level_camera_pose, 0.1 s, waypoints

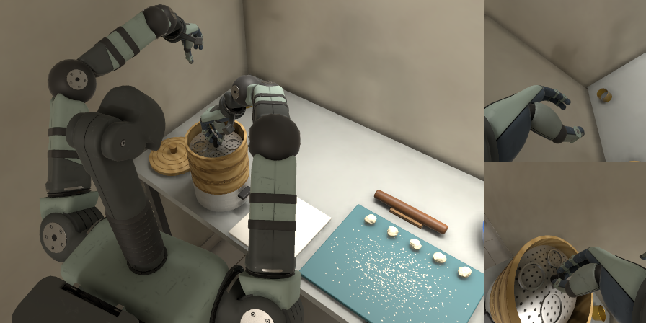R -130 821 883, -2 100 -3, -86 0 51, 8, tips 13 27 105, 17 48 106, 3 46 106, -11 40 102. L -182 700 1106, 4 99 12, -29 13 -95, 44, tips 13 -11 105, 20 -67 105, 5 -68 105, -8 -34 55. Base. Camera 1022, -5 72 70, 100 7 0
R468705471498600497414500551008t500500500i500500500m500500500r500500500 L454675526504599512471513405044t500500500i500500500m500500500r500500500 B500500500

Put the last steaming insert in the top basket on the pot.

R468706471499600498414500550000t500509498i500494498m500496498 L454675526504599513471513405044t499500500m500501500r500499499 B500499500
